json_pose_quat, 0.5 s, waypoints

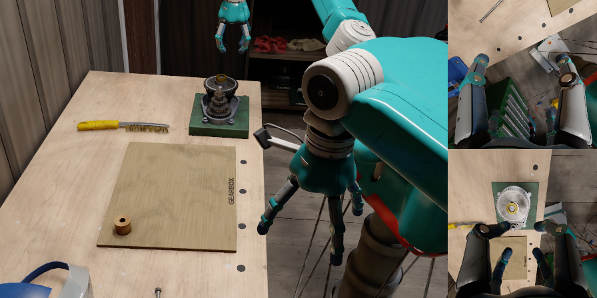R 277 -490 1126, -1 0 -100, -43 90 0, 55, tips 0 -34 123, 34 0 123, 0 34 123, -34 0 123. L 389 229 1182, 0 0 -100, 0 -100 0, 126, tips 0 73 123, 73 0 123, 0 -73 123, -73 0 123. Camera 655 617 1628, -26 -76 -59, -96 28 5
{"right": {"position": [0.277, -0.490, 1.126], "rotation": [0.005, 0.223, -0.975, -0.001], "gripper": 0.055, "thumb": [0.000, -0.034, 0.123], "index": [0.034, 0.000, 0.123], "middle": [0.000, 0.034, 0.123], "ring": [-0.034, 0.000, 0.123]}, "left": {"position": [0.389, 0.229, 1.182], "rotation": [0.000, -1.000, 0.000, 0.001], "gripper": 0.126, "thumb": [0.000, 0.073, 0.123], "index": [0.073, 0.000, 0.123], "middle": [0.000, -0.073, 0.123], "ring": [-0.073, 0.000, 0.123]}}

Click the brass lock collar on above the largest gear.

{"done": true}
